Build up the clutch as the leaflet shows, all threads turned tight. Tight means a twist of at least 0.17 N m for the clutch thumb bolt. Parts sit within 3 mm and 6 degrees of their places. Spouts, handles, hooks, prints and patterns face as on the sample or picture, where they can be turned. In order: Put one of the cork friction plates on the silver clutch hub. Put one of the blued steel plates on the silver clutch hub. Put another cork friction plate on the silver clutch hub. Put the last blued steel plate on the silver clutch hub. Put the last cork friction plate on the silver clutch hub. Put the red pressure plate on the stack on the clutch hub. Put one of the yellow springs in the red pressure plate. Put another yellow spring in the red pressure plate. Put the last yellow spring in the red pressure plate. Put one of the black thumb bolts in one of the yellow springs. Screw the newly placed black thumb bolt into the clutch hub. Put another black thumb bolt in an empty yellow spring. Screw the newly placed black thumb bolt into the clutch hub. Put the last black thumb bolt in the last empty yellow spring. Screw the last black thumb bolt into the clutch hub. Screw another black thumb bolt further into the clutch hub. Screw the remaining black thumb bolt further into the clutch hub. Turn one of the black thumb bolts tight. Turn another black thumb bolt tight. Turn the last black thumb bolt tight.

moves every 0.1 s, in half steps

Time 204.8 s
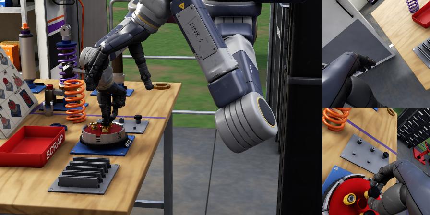C517 R458624650500600500529500596020t514529624i524564625m506565625r490543556l478542551e487547685 L480564520500600500599500486096t515512623i521394624m504394625r487393622l472396602e540574484

R502494501500496500500t500496500i500505500m500504500
R503488503500496500500t501493500i500506500m500506500r500499502l501498502e498484499
R507482509500492500500r500498506l501498505e503468510
R510476517500488500500i500503500r500499505l500499504e503456514
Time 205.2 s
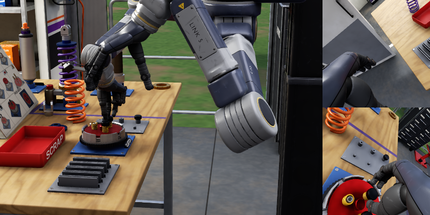C517 R458622651500600500525500597033t514523624i524571625m506571625r490541558l479540553e487544686 L480564520500600500599500486096t515512623i521394624m504394625r487393622l472396602e541574485

R518476535500482500500r500499503l500499503e515454532
R523478549498476499500r500500502l500500502
R528482563498470499500r500500502
R532488574500464500500r500500502l501500502
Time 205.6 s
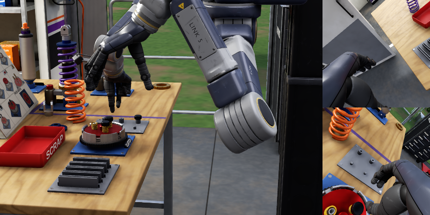C517 R463617661500600500507500600035t515522624i524572625m506572625r490541562l478539556e493535696 L480564520500600500599500486096t515512623i521394624m504394625r487393622l472396602e540574484

R536494575500464500500r500500502
R537498574500464500500r500500502l500500502
R533504572500464500500r500500502l500500502
R531514571500464500500
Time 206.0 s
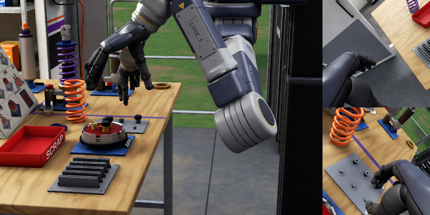C517 R470617677500600500479500598035t515522624i524572625m506572625r490541565l478539559e507529711 L480564520500600500599500486096t515512623i521394624m504394625r487393622l472396602e540574484

R532524569500464500500r500499501
R531532567500464500500e567480543
R528538559500464500500e563494537
R523540549500464500500e572524540
